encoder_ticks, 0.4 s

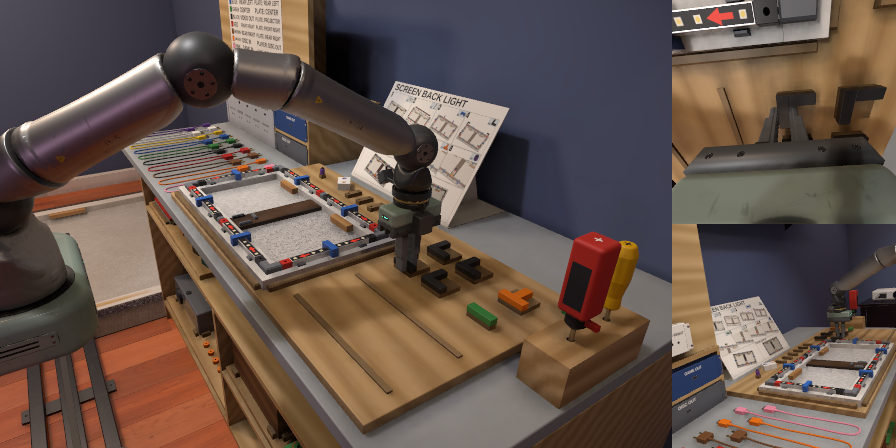R joints 30 56 17 64 -16 62 -103, 660 -242 40, 0 -1 -100, 100 0 0, 15. Torso joints 453. Camera 133 -839 502, 47 76 -44, 85 -53 0
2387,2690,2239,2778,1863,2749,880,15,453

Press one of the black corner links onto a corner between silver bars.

2383,2669,2241,2778,1868,2770,891,0,453
